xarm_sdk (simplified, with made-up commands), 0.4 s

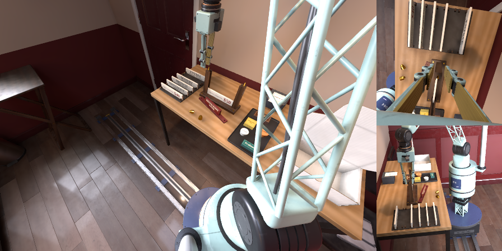R 807 5 1082, -1 -1 -100, 66 -75 0, 34. Base. Camera 53 201 1475, 59 -7 -81, -12 -99 0
arm.set_servo_cartesian([807.5, 4.5, 1082.5, -180.0, 0.9, 41.4])
arm.set_gripper_position(163)
base.move(0.0, 0.0, 0.0)

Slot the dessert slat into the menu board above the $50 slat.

arm.set_servo_cartesian([898.3, 85.2, 1060.5, -180.1, -0.1, 41.5])
base.move(0.1, 0.0, 0.0)
